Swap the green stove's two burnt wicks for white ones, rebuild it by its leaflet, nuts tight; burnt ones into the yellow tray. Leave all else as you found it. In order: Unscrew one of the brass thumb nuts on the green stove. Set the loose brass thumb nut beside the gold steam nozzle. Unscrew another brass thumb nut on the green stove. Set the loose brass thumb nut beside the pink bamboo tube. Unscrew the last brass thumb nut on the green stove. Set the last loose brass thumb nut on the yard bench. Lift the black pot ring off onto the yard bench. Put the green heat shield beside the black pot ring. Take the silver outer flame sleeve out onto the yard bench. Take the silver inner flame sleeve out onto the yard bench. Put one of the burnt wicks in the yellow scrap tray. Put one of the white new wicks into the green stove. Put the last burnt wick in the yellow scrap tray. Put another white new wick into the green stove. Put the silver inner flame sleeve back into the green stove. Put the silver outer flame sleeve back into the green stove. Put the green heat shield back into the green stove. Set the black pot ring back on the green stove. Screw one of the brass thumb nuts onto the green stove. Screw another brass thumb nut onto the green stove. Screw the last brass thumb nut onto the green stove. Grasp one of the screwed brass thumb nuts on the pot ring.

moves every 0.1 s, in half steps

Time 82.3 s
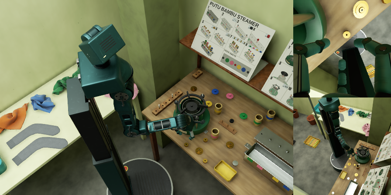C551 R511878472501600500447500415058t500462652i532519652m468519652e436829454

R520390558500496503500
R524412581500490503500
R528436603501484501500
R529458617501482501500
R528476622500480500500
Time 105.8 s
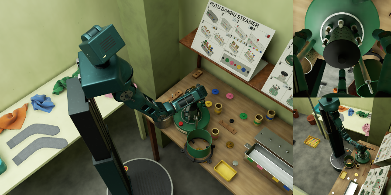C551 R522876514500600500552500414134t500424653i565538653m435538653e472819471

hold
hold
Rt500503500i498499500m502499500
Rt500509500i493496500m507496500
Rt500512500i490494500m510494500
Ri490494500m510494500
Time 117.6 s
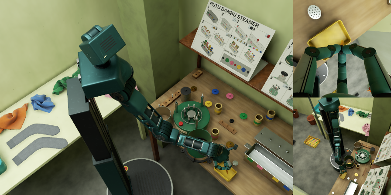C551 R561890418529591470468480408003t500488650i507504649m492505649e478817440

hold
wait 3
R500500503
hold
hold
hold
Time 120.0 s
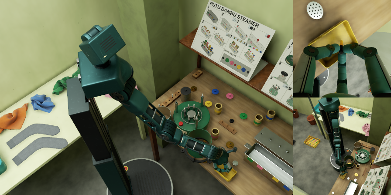C551 R561899419529591470468480408008t500485650i509505649m490506649e482814439

Rt500494500i506504500m493504500
R500496500t500493501i508505502m492505502
R500474500500498500500t500495501i508504502m493504502
R499448504t500497501i505503502m495503502
R490430523500496503500t500498501i503502501
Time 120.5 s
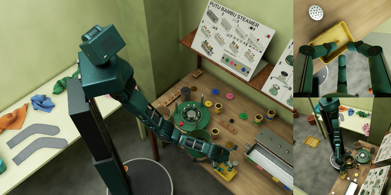C551 R561894419530591470468480407025t500478651i518510651m482510651e479816440

R478422545502496504500i502501501m498501501
R470422570505496507500
R462428590505496510500
R457436599506496511500
R454442602508498510500
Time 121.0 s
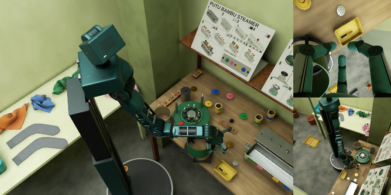C551 R553874437525593475473481405029t500477652i520511652m480511652e469822448

R453448603510500509500
R452454607510502509500
R449460608509502508500
R448466609509504508500
R446470611509504508500
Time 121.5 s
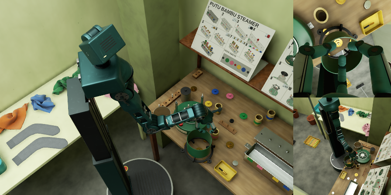C551 R540862465519596481473487405029t500477652i520511652m480511652e462825455

R448470612510504509500
R448476612509504508500
R451486612509506508500
R455502613509506508500
R459516614510508507500
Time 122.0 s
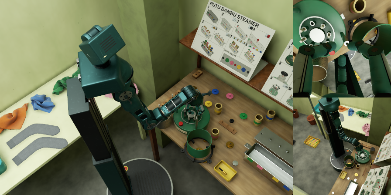C551 R526859498511599489468492405029t500477652i520511652m480511652e458825463

R461528613509508505500
R461534613509508505500
R459540611509508505500
R456544609509506505500
R452548602507502507500
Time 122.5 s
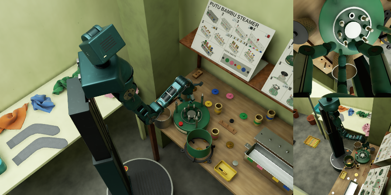C551 R516867524505600494462496407029t500477652i520511652m480511652e457825471

R447552598506496505500
R443556594504492504500
R438560593506490503500
R438558590506490503500
R441556584506490503500
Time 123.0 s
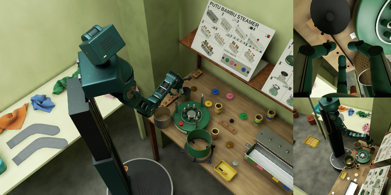C551 R501882549502600497468498405029t500477652i520511652m480511652e456822480

R453546568506492503500
R467532549503494503500
R483516525
R495506509503498500500
hold
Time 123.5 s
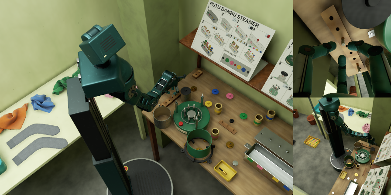C551 R493889561500600500473500404029t500477652i520511652m480511652e456820488

hold
R501498499
hold
R501508499t500501500i499499500m501499500
R500524497t500505498i493496497m507496497
R500532497t500501500i498499500m502499500
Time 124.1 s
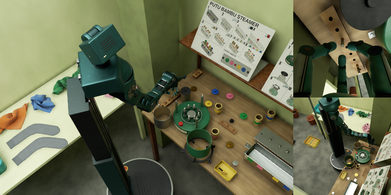C551 R493891560500600500473500404025t500479652i518510652m482510652e456820487

R500530500t500505498i493496497m507496497
R500526500t500499501i503502501m497502501
R500524500
R499516499
R500506500t500499501i502501501m498501501
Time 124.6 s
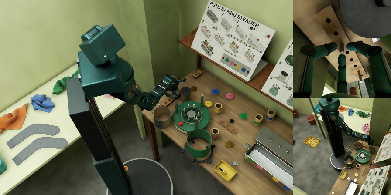C551 R493898560500600500473500404025t500479652i518510652m482510652e457819489

hold
hold
hold
Rt500505500i496498500m504498500
hold
Rt500505500i496498500m504498500
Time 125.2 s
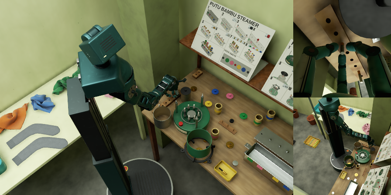C551 R493898560500600500473500404019t500483653i516509652m484509652e457819489

Rt500505500i496498500m504498500
Rt500505500i496498500m504498500
Rt500505500i496498500m504498500
Ri496498500m504498500
Rt500504498i496497498m504497498
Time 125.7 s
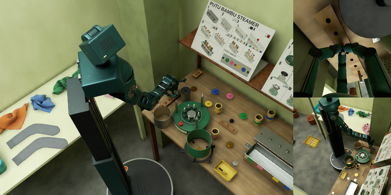C551 R493898560500600500473500404008t500489653i511506653m489507653e457819489

Rt500501500i498499500m502499500
Rt500504498i495497497m505497497
Rt500509495i488493493m512493493
Rt500514492i483490489m517490489
R500490500t500513493
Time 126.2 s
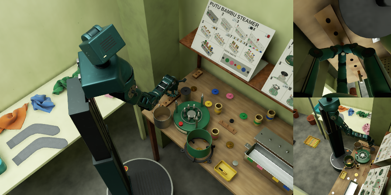C551 R493898560500600500473500404003t500492651i509505652m491505652e457819489

R500474500
R509454490500498500500
R527440470499494501500
R547434451499492501500
R564436434500488500500
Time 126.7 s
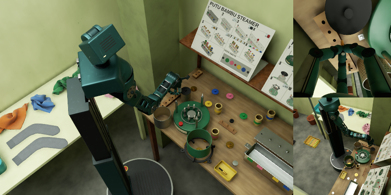C551 R500884553500600500477500403003t500492651i509505652m491505652e457821483

R574438424500486500500
R576440418499486501500
R578442419499488501500
R579444418499486501500
R582454418499486499500
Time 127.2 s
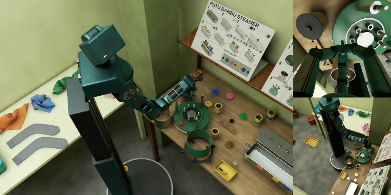C551 R520869532500600501490501401003t500492651i509505652m491505652e464821475

R582470418499486499500
R570494428499488501500
R550520451499490501500
R527538473497492500500
R509542490499496499500
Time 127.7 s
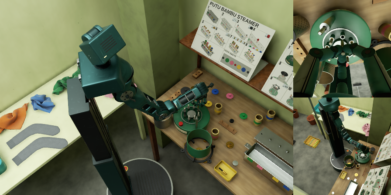C551 R533872518499600500499500400003t500492651i509505652m491505652e474818472

R501532499
R499516501t500511494i483491489m517491489
hold
R500500500
hold
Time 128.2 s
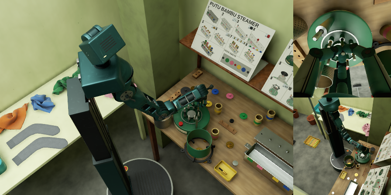C551 R533875518500600500499500400003t500492651i509505652m491505652e474818472

R500504500
R499510499
R499516499
R499520499
R500520500
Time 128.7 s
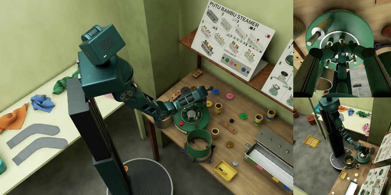C551 R533879518500600500499500400003t500492651i509505652m491505652e473819471

R500518500
R500518500
R500518500
R500518500
R500518500
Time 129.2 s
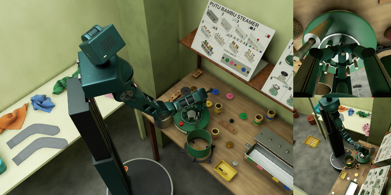C551 R533883518500600500499500400003t500492651i509505652m491505652e474818472

R500514500
hold
R499502499i483492489m517491489
Ri483492489m517491489
Ri483492489m517491489
Rt500506497i491496495m509496495
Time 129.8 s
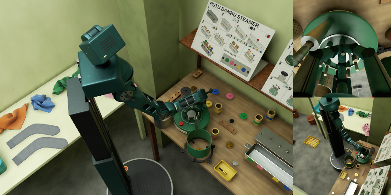C551 R533884518500600500499500400005t500491652i510506652m490506652e474818472

Rt500499500i500500501m501500500
R500500500i501500500m499500500
Rt500499500i501501500m499501500
Rt500498499i501501499m498501499
Rt500498500i502501500m498501500
R501486499500498500500t500491500i507504500m493504500
R500462497500496500500i506503501m494503501
R483448492500484500500t500494501
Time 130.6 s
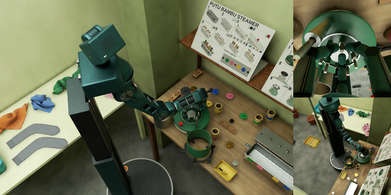C551 R533881518500600500500500400019t500482652i516509652m484509652e474818472

R454454483500466500500t500497501
R425474473500450500500
R402498466499438501500
R410518468499442501500
R441534482500458503500
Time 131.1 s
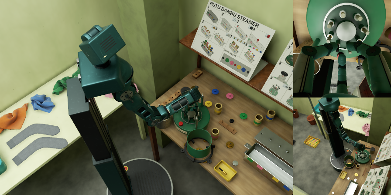C551 R515876511501600500541500409023t500480653i517510653m483510652e462824466

R473542492500476503500
R491540498499490501500
R500528500
R500512500
hold
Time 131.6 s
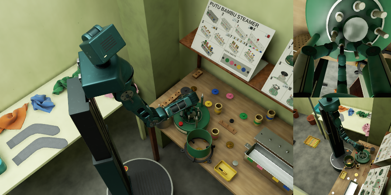C551 R511884510500600500551500414023t500480653i517510653m483510652e461824466

hold
hold
Rt500503500i497498500m502499500
Rt500505500i495497500m504498500
Rt500505500
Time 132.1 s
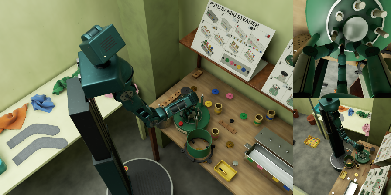C551 R511884510500600500551500414019t500482653i515509653m484509652e461824466

Rt500505500i495497500m504497500
Rt500505500i495497500m504498500
Rt500504500m504497500
Rt500503499i496498498m504498499
Rt500508496i490494494m510494495
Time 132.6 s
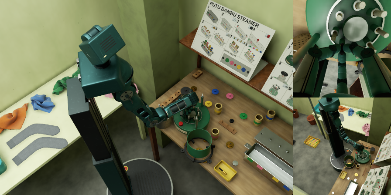C551 R511884510500600500551500414006t500488653i509505653m489506653e461824466

R500498500t500512493i484491489m515491490
R500484500t500512493m515491490
R500466500t500512493i484491489m516491489
R500454497500504500500
R501446490500510500500
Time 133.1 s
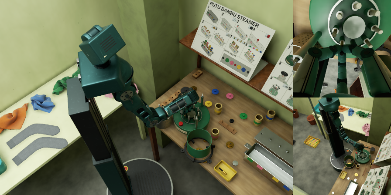C551 R511880510500600500551500414003t500490651i508504651m491505652e461824466

R504440463500528497500
R509436433500546492500
R521444411499556486500
R536454403499560480500
R550468402500560479500
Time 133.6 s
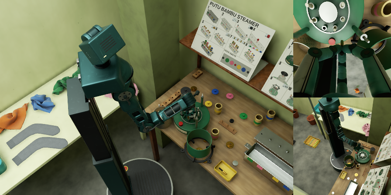C551 R516863493510600499513497401003t500490651i508504651m491505652e453827459

R559476405502560477500
R567486407503560476500
R575492411506560476500
R577498414507560474500
R577506414510560474500
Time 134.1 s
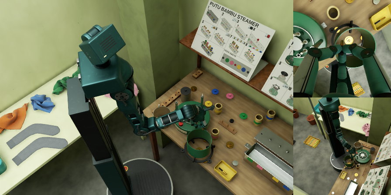C551 R534859469527596493460505409003t500490651i508504651m491505652e449828455

R575520414513560477500
R570532413517560481500
R565548413520560483500
R558560415520560486500
R554568416521560489500
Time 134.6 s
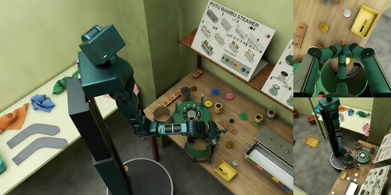C551 R550867448537592491424525440003t500490651i508504651m491505652e451827452

R549572418522560490500
R547576421522558490500i485491490m516490489
R543576425521554489500
R534562439516544491500
R522544458511532494500
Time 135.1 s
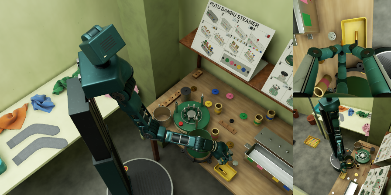C551 R563887426540591490408540493003t500490651i508504651m491505652e462825448

R512524478
R502508491500506497500
R499500499
hold
R500504500
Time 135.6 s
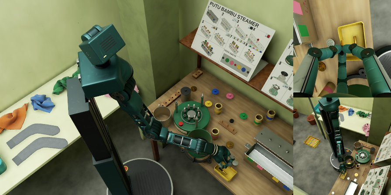C551 R564890424541590489409542501003t500490651i508504651m491505652e464824447

R500518500
R499532499
R499536499
R499532499
R499526499
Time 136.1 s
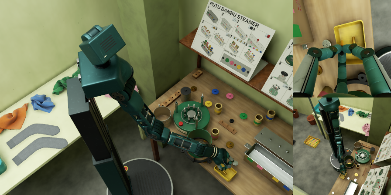C551 R564897423541590489409541501003t500490651i508504651m491505652e467823446

R499520499
hold
R500504500501500501500
Ri486491491m516490489
hold
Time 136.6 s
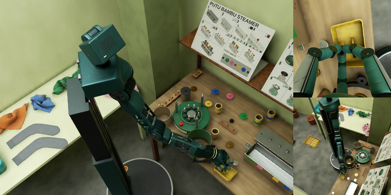C551 R564899423541591489409541501003t500490651i508504651m491505652e469822445

Rt500509495i489493493m512492492
R500498500t500503499i496498498m504497498
Rt500499500i501500500m499500500
R500498500t500499500
Rt500498500i501501500m499501500
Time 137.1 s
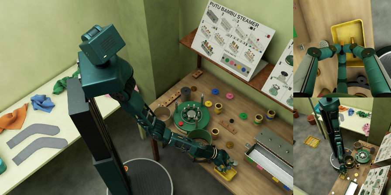C551 R564899423541591489409541501007t500488652i509505652m489506652e468822445

Rt500498499i502501499m498501499
Rt500494500i506504500m495503500
Rt500490500i510506500m492505500
R500496500m493504501
R501476501497494500500
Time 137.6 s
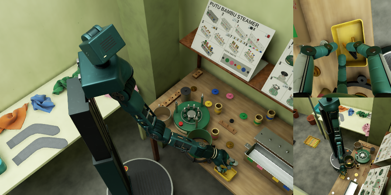C551 R564899423541591489409541501025t500479652i518510652m482510652e468822445

R500454503494488500500t500498501i502501501
R488430513492480506500
R475412531491472510500
R457408550489468515500
R445412564491466519500
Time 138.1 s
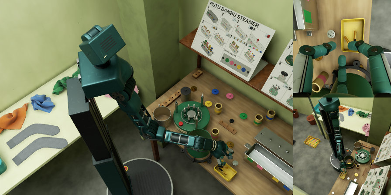C551 R559880429537592490408535480029t500477653i520511653m480511652e458826448

R435426576491464519500
R429440585492462517500
R424462590492460517500
R419482594492460515500
R416498597492458512500
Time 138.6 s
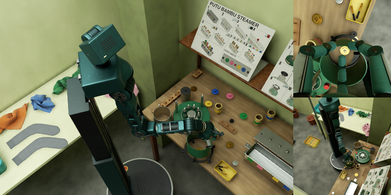C551 R542867448526596492415520452029t500477653i520511653m480511652e446828453

R415504598493456510500
R413506597493456510500
R413508597495456512500
R416510597495454512500
R416510597495452512500
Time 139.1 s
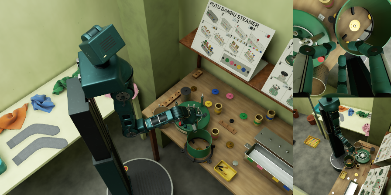C551 R517868475519598494440507420029t500477653i520511653m480511652e433828453

R415510598495452512500
R416510599496452513500
R416512599498452511500
R418514601501456511500
R421520603501464511500
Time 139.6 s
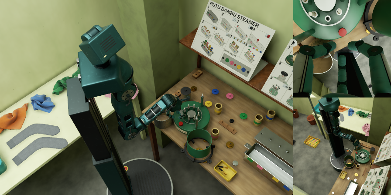C551 R496871500512599496477499403029t500477653i520511653m480511652e431828450

R427522609502470510500
R434526613502476510500
R435532614503480511500
R438542608505482512500
R439554598505482512500
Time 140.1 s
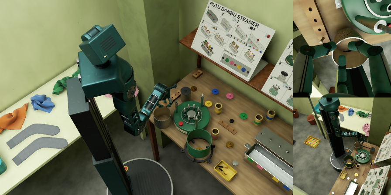C551 R480877526506600497495497400029t500477653i520511653m480511652e439829457

R447556574505484510500
R458554543505488507500
R474536520
R489516506
hold
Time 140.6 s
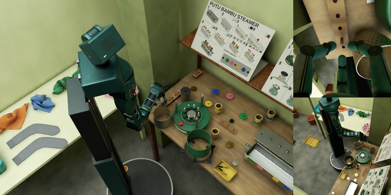C551 R470889539500600499505499400029t500477653i520511653m480511652e441828463

hold
R499516501500496500500t500502500i499499500m501500500
R497532500500492500500t500504499i496498499m503498499
R499534499t500508497i491495496m509495496
R501528499t500500499i500500501m501500500
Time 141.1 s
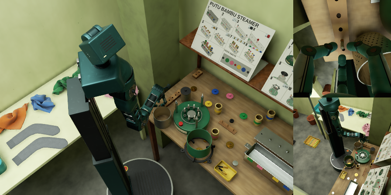C551 R469894539500600499509499400021t500481652i516509651m484509651e441828463

R500522500t500498501i503502501
R500520500
R500512500i502501500
hold
hold
hold
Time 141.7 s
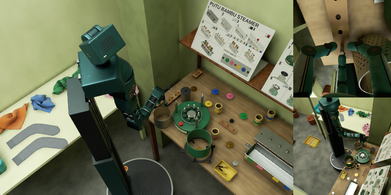C551 R470898539500600500509500400025t500479653i518511652m482510652e442828463

Rt500505500i496498500m504498500
hold
Rt500505500i496498500m504498500
Rt500505500i496498500m504498500
Rt500505500i496498500m504498500
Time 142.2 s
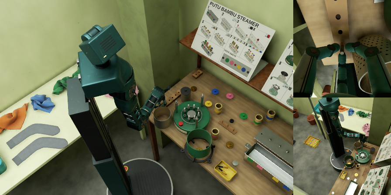C551 R469898539500600500509500400013t500486653i514508652m487507652e442828463

Rt500504500i496498500m504498500
Rt500501500i499500500m501500500
Rt500505498i494497497m505497497
R500490500t500510495i488493493m512493493
R500472500t500514492i483490489m517490489
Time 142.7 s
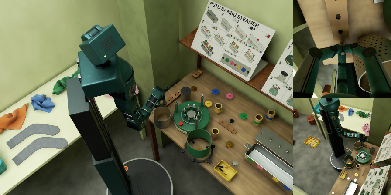C551 R469897539500600500509500400004t500491652i510506651m491505651e442828463

R508446497500496500500
R521420489500490500500
R536402478500486500500
R548396465500482500500
R557404446500478500500
